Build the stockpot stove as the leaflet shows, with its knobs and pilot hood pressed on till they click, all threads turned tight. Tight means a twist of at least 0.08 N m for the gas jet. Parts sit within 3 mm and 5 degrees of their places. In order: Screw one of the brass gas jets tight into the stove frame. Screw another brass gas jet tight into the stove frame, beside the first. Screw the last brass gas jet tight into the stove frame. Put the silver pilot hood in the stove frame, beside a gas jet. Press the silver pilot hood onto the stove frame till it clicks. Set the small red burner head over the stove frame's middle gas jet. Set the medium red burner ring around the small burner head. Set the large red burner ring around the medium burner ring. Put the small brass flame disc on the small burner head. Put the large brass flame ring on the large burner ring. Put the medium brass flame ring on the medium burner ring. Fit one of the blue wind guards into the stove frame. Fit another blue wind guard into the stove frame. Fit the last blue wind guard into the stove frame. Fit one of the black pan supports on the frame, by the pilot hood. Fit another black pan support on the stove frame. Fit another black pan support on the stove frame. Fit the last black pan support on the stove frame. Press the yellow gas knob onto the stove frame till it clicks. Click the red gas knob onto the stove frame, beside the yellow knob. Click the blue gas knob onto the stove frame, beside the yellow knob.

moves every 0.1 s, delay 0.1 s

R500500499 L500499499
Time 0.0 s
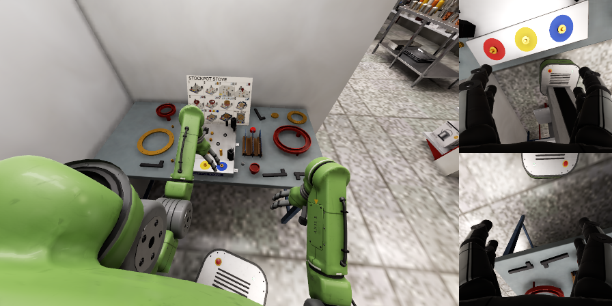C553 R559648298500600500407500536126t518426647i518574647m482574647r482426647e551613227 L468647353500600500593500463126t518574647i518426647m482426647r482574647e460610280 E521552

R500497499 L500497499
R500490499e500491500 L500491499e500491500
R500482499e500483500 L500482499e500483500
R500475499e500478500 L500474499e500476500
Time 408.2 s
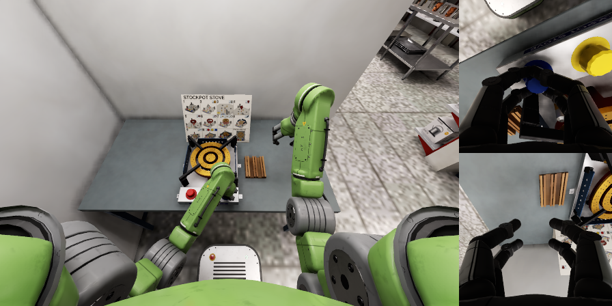C556 R557627356502596527400500507043t518471647i518529647m482530646r482470647e551608274 L496690322504599511409500542000t522498637i518489644m482489645r482519646e453634249 E500555

Lt499504501i500499500m500498500r500501499
Lt499504501i500499500m500499500r500501499
Lt499510503i500494500m500495500r500504499
Lt498524507i500485501m500486500r500510500
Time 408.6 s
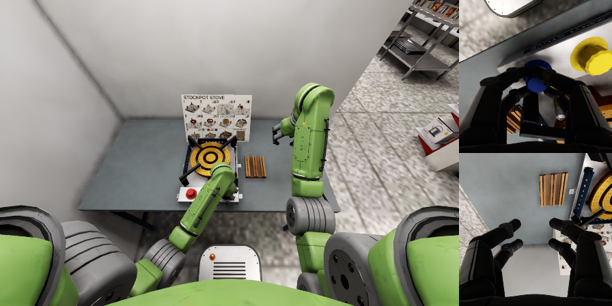C555 R557627357502596527400500507043t518471647i518529647m482530646r482470647e551608275 L496690322504599511409499541000t522501638i518487645m482485646r482522646e454634249 E500555

Lt498531508m500484500r500512500
Lt497530505i500490501m500489500r500507500
Lt498511502m500496501r500501500
Lt499498501i500498501m500500501r500497501
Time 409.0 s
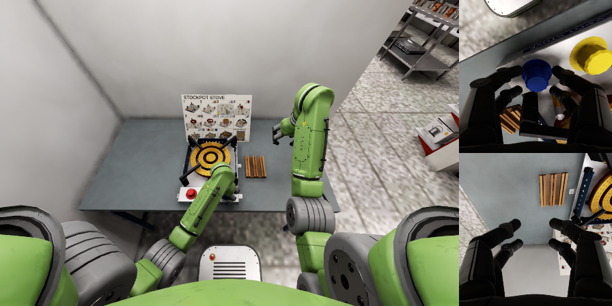C555 R557627357502596527400500507043t518471647i518529647m482530646r482470647e551608275 L496690322504599511409499542046t519535646i518473646m482470646r482532646e454634249 E500555

Lt500493500r500497500
Lm500501500
L500498499
L500489499
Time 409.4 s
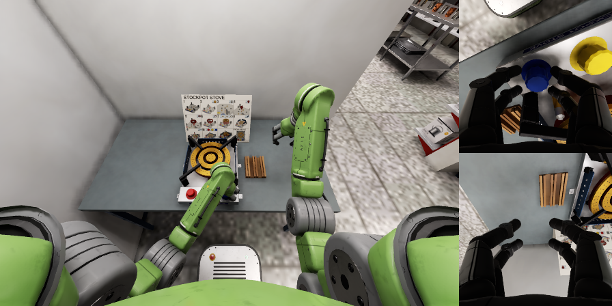C555 R557627357502596527400500507043t518471647i518529647m482530646r482470647e551608275 L496690322504599511409499542042t518529646i518471647m482470647r482529646e454634249 E500555

L498478501
L492467509501498499500
L485460519502497499500
L479453527503495499500
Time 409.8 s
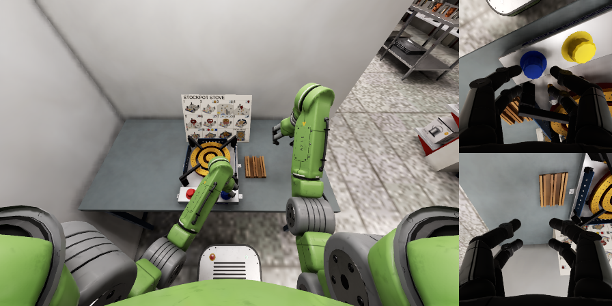C555 R557627357502596527400500507043t518471647i518529647m482530646r482470647e551608275 L495682324505599512409499541042t518529646i518471647m482471647r482529646e454632250 E500555

L474451531504493500500
L465455530506488500500
L457461527506483499500
Re500499501 L452463524506482499500e496492512
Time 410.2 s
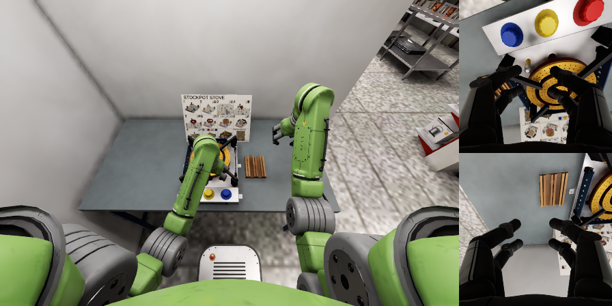C555 R557627357502596527400500507043t518471647i518529647m482530646r482470647e551608275 L482661338504598520404498527042t518529646i518471647m482471647r482529646e455627256 E500555

L450462522505485500500e495490515
L450462521504489500500e494487520
L451461522503491500500
L452461522502491500500
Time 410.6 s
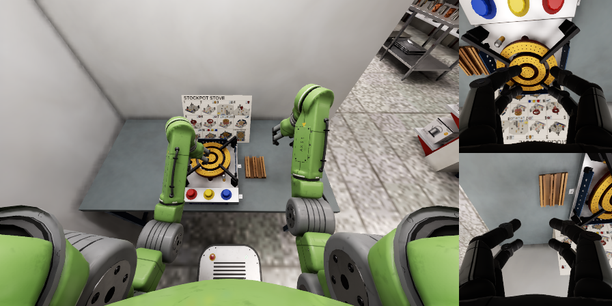C555 R557628357502596528400500507043t518471647i518529647m482530646r482470647e551609275 L461646348501597526400499508042t518529646i518471647m482471647r482529646e453623263 E500555

L455462520502491500500
L464467514501491499500
L475475508500492499500
Re500501501 L487485503e496485506
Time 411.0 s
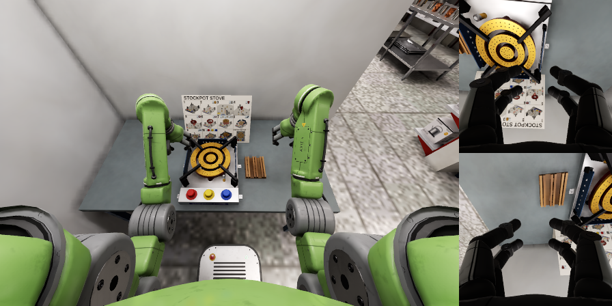C556 R557628357502596527400500507043t518471647i518529647m482530646r482470647e551609274 L446633355499596528400500497042t518529646i518471647m482471647r482529646e449614272 E500555

hold
hold
hold
hold
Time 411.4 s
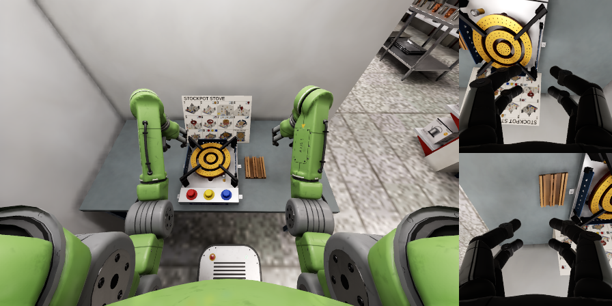C555 R557628356502596528400500507043t518471647i518529647m482530646r482470647e551610274 L442630356498596527400500493042t518529646i518471647m482471647r482529646e448611273 E500555

hold
hold
hold
hold
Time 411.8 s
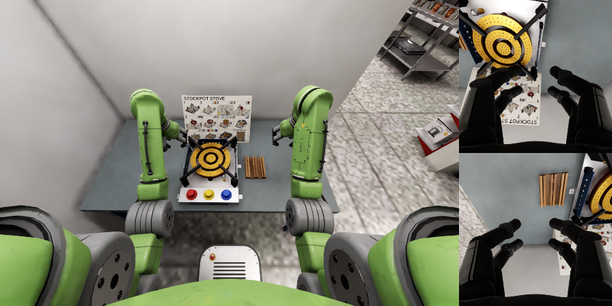C555 R557628356502596527400500507043t518471647i518529647m482530646r482470647e551610274 L442630356498596527400500493042t518529646i518471647m482471647r482529646e448611273 E500555

hold
hold
hold
hold
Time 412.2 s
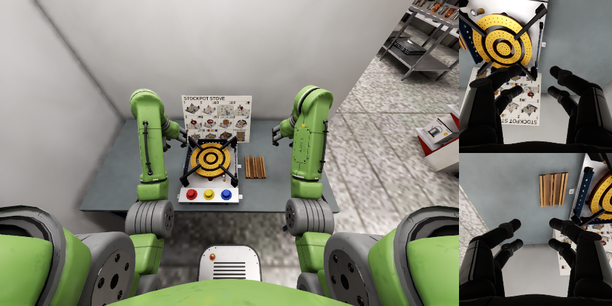C555 R557628356502596527400500507043t518471647i518529647m482530646r482470647e551610274 L442630356498596527400500493042t518529646i518471647m482471647r482529646e448611273 E500555

done
